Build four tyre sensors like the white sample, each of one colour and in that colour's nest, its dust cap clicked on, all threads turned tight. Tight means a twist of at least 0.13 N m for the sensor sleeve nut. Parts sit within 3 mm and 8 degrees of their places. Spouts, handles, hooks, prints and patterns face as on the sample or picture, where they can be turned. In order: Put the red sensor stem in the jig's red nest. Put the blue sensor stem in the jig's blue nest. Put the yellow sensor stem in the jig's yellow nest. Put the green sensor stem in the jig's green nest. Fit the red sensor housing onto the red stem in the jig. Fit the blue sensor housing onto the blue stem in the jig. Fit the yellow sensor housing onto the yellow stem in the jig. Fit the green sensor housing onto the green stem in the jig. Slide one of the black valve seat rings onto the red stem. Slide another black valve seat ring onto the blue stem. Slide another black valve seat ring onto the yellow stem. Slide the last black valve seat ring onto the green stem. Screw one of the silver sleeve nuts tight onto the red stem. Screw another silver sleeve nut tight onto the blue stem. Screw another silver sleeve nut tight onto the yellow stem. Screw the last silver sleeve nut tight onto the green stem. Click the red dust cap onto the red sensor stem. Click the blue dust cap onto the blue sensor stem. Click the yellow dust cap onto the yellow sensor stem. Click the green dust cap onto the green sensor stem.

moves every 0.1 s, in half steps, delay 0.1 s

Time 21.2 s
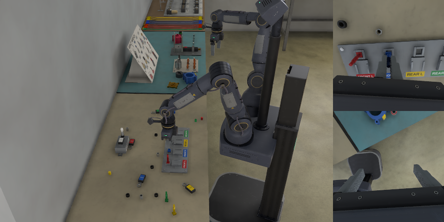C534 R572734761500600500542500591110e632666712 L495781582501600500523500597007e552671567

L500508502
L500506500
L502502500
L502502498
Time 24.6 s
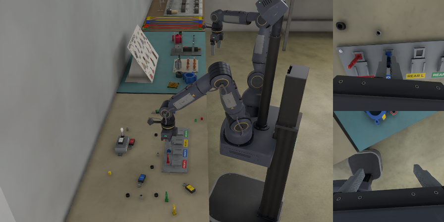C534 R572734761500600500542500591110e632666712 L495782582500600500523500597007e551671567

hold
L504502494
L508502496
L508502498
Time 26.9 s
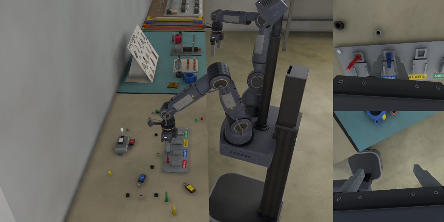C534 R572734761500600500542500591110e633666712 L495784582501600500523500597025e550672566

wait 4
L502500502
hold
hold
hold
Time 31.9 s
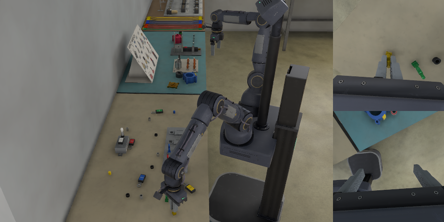C534 R572734761500600500542500591110e632666712 L500786487500600500435500576008e540691544

hold
hold
hold
L502480506500502500500
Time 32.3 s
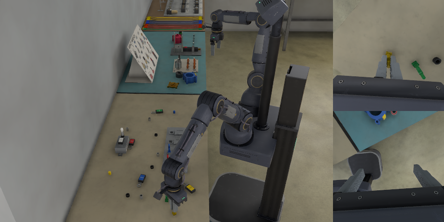C534 R572734761500600500542500591110e632666712 L500786487500600500435500576007e540691544

L501462512500506500500
L500436532500510500500
L501424554500514500500
L500424576500514500500
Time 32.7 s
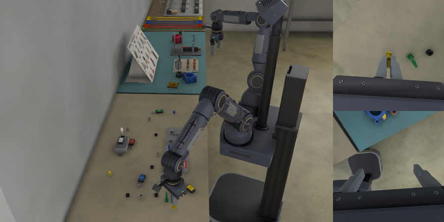C534 R572734761500600500542500591110e632666712 L500777491500600500439500579007e542687547

L501438590500514500500
L500462600500514500500
L498482608500514500500
L498492610502514500500
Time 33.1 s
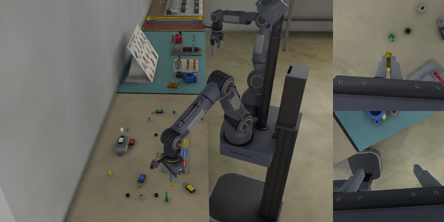C534 R572734761500600500542500591110e632666712 L500766510500600500448500585007e551675557

L498494612502514500500
L498494610502514500500
L498496612500514500500
L498496612500516500500
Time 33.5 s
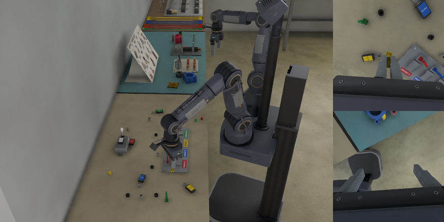C534 R572734761500600500542500591110e632666712 L499765533500600500456500590007e559669564

L500496612502514500500
L498496610502514500500
L498496610500514500500
L498498610500514500500
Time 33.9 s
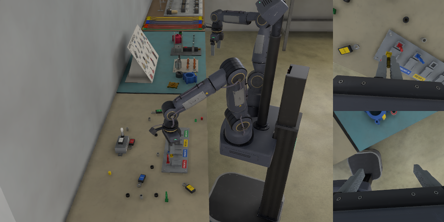C534 R572734761500600500542500591110e632666712 L498765557500600500466500594007e565667567

L498498612502514500500
L500500610502514500500
L500502610502514500500
L498516604502514500500
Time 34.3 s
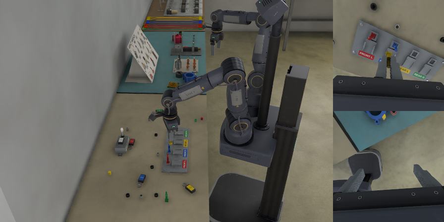C534 R572734761500600500542500591110e632666712 L498765583500600500477500597007e564667567

L497534598500514500500
L500556580500514500500
L500570564502514500500e434522508
L502562538502512500500e448520503
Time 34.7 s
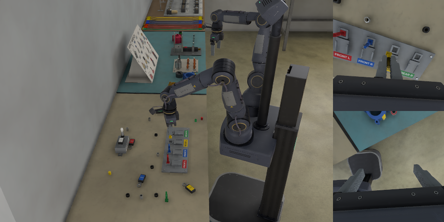C534 R572734761500600500542500591110e632666712 L497773599501600500486501599007e555669569

L501540514502508500500
L502518504
L502506500500502502500
hold
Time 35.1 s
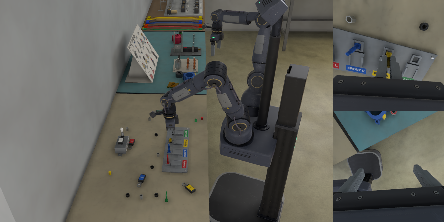C534 R572734761500600500542500591110e633666712 L497781602501600500491500600007e547672570

hold
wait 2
L500500498500498500500
L500504496
L500506498
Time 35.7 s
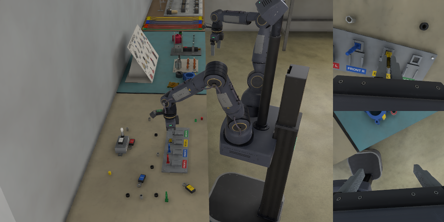C534 R572734761500600500542500591110e633666712 L497781602500600500491500600007e547672570

L500506498
hold
L500502498
L502502498
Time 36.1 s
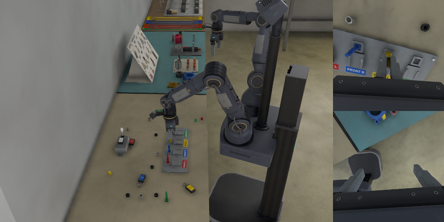C534 R572734761500600500542500591110e633666712 L497782602500600500490500600007e546672570

L504502498
hold
L504502500
L502504502
hold
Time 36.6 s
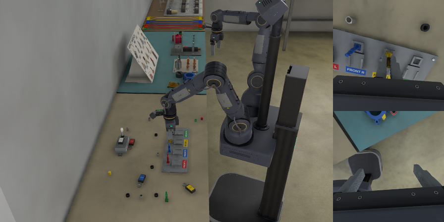C534 R572734761500600500542500591110e632666712 L497782602500600500490500600007e547672570

L502506500
L502508498
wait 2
L504504500
L504502500
L502502498
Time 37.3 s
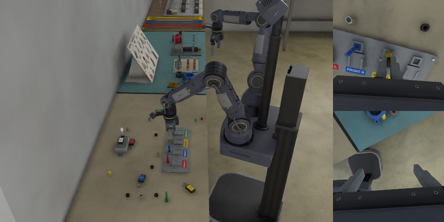C534 R572734761500600500542500591110e632666712 L497782602500600500490500600007e546672570

hold
L504502496
hold
L506502500
L504502502
L502502502
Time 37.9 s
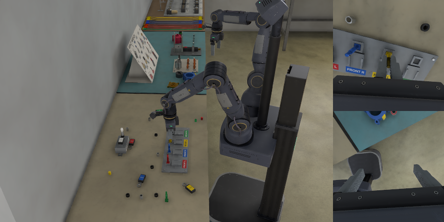C534 R572734761500600500542500591110e632666712 L497782602500600500490500600007e547672570

L498500500
L498500498
L500500496
L502502498
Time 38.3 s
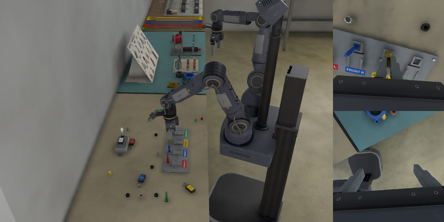C534 R572734761500600500542500591110e633666712 L497783602500600500490500600007e546672570

hold
L502502500
hold
hold
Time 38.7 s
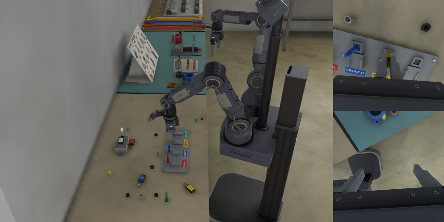C534 R572734761500600500542500591110e633666712 L497783602500600500490500600007e546673570

hold
L502502500
L502504500500500500518
hold
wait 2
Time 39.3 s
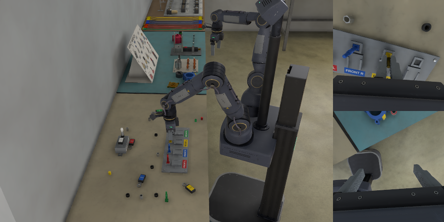C534 R572734761500600500542500591110e633666712 L497784602500600500490500600007e545673570

hold
hold
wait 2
L502482498
L502462496500500500504
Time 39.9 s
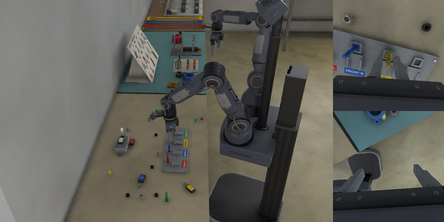C534 R572734761500600500542500591110e633666712 L497784602500600500490500600025e545673570

L501438488
L501428474
L499438442
L497458412
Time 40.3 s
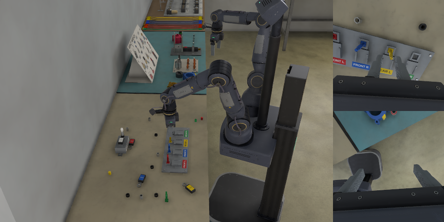C534 R572734761500600500542500591110e633666712 L497773600500600500490500600029e553670569

L496480392500502500500
L494494386
L495502382500502500500
L496502386
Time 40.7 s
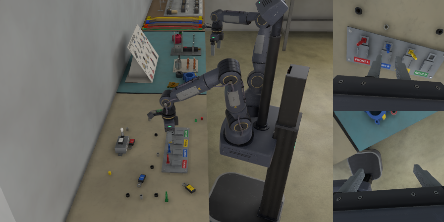C534 R572734761500600500542500591110e632666712 L496768579500600500491500600029e561668567

L496500388498502500500
L496500386
L495502384500502500500
L496502388500502500500
